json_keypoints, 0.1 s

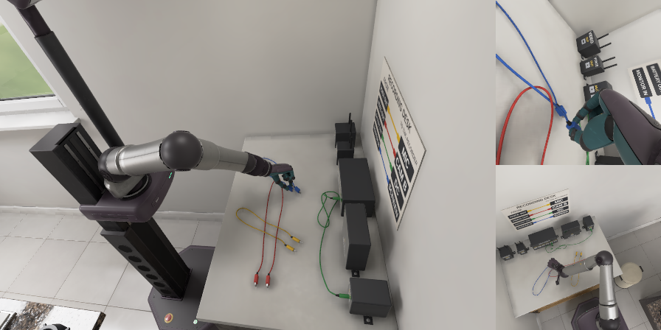R 588 186 71, 38 -21 -90, 64 76 9, 2, tips 15 33 124, 16 55 125, 7 45 63, -10 42 56, -22 42 51. Base. Camera 693 -554 911, -24 70 -68, 97 16 -18
{"arm": {"points": [542.7, 212.2, 179.2, 581.1, 178.2, 70.2, 595.0, 194.7, 72.1], "thumb": [14.9, 33.4, 124.0], "index": [16.4, 55.4, 125.1], "middle": [6.6, 44.7, 62.9], "ring": [-10.0, 42.2, 56.0], "little": [-21.9, 41.6, 51.1]}, "base": [0.0, 0.0, 0.000]}

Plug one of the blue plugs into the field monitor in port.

{"arm": {"points": [549.1, 187.4, 199.9, 593.3, 163.5, 90.4, 602.5, 181.1, 92.1], "thumb": [15.9, 44.3, 121.0], "index": [18.0, 45.3, 121.3], "middle": [6.6, 44.7, 62.7], "ring": [-10.1, 43.6, 55.2], "little": [-21.1, 40.8, 51.2]}}
